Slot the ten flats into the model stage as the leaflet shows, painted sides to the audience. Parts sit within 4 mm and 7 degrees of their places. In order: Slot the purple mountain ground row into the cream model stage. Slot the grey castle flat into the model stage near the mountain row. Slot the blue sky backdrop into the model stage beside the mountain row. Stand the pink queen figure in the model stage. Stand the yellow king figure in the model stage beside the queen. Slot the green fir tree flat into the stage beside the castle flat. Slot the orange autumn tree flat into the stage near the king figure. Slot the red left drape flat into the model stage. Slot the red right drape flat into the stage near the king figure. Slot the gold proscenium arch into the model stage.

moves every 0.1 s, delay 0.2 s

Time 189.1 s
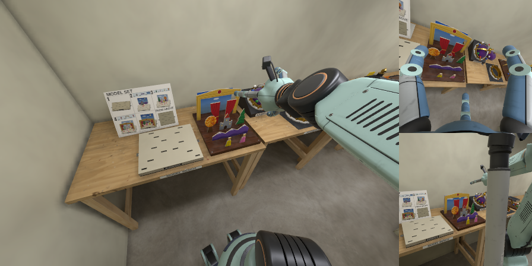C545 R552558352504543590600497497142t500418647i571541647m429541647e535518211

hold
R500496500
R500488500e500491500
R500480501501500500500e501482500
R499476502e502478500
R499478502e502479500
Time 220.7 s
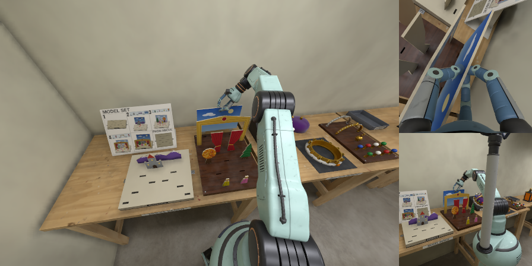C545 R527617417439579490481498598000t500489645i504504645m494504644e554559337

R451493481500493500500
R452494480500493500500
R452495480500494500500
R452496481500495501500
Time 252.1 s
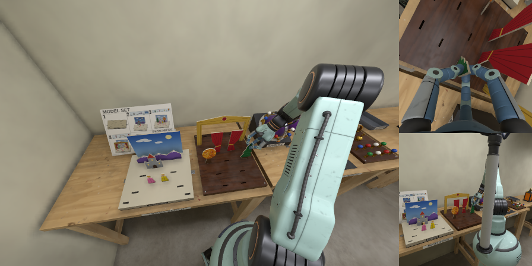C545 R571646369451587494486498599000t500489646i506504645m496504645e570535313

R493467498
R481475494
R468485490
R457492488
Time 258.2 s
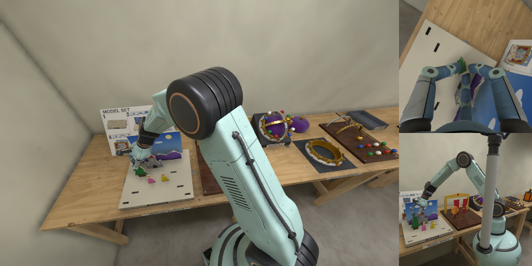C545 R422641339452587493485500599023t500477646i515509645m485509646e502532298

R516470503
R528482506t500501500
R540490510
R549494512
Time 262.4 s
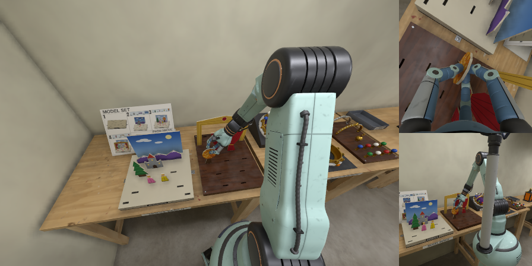C545 R515647361447585493485498599002t500489646i506505647m494505646e544527309

Rm525484479
hold
R500499500t500522486
R500491500
R499482499
R498471499
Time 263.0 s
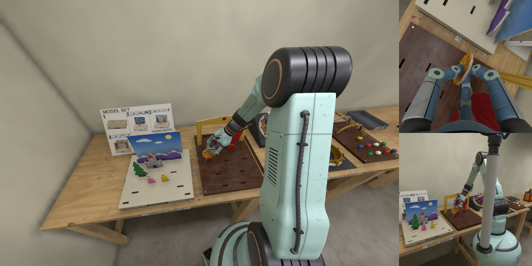C545 R515645361447585493485499599000t500490646i505505646m495505646e544526308

R494464498
R483465495
R472473491
R462483488
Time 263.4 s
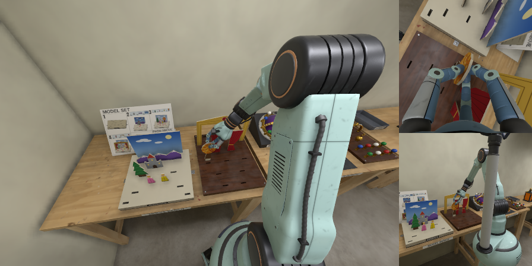C545 R511631360448585494485498599000t500490646i505505646m495505646e542521298

R455491487
R454499486
R453503485
R454504485
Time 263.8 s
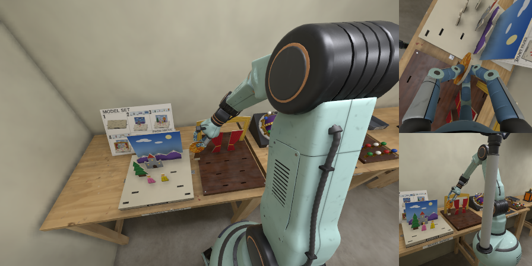C545 R493627354448585493485498599000t500490646i505505646m495505646e537518292

R454505486i475483478
R457505487
R461505487
R473508491
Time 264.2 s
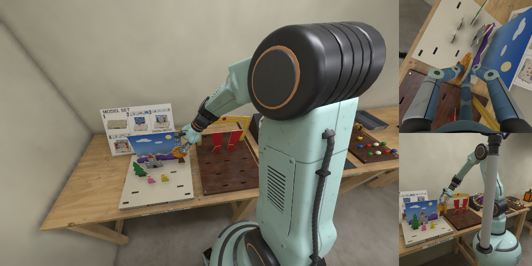C545 R472629348448585494485498599000t500490646i505505646m495505645e530518291

R484512495
R493514498
R498514499
R501511501
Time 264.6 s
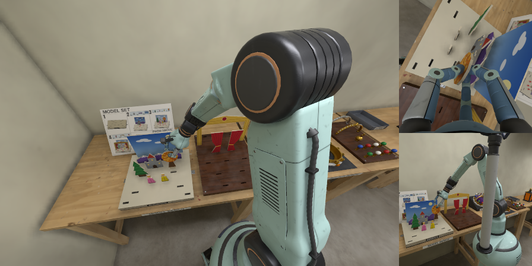C545 R464634345448585493485498599000t500490646i505505646m495505645e526520293

R501506501
R500503500
hold
R500501500t501523485i476482478
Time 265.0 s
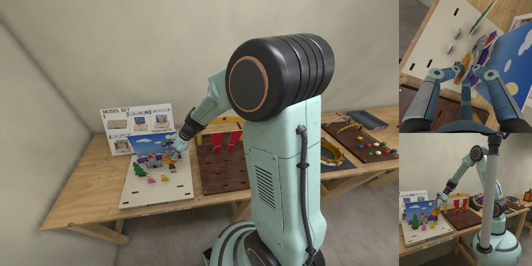C545 R464637345448585493485498599000t500490646i505505646m495505645e525521295

hold
hold
hold
R502500499
R503502497
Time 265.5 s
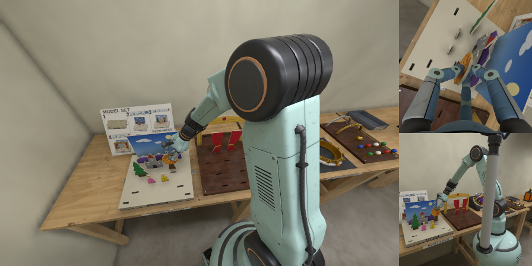C545 R464637345448585494485498599000t500490646i506505646m495505645e525522295

R502504498
R501505499
R500506500
R500506500
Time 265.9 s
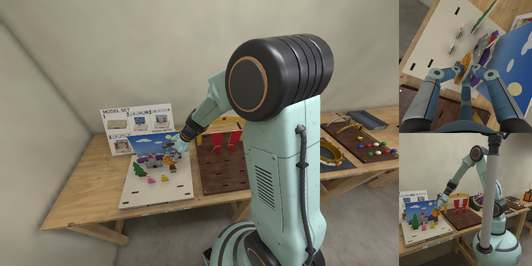C545 R465639344448585494485498599000t500490646i506505646m495505645e525522296

R500507500
R500510500
R499511501499501499500
R498511502499501498500
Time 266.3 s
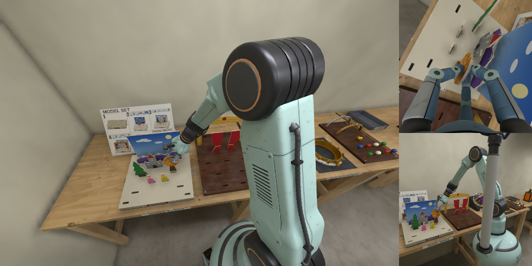C545 R465642344448585493485498599000t500490646i506505646m495505645e524523298

R498508502t501523485i476482479m524483479
R499505500
hold
hold
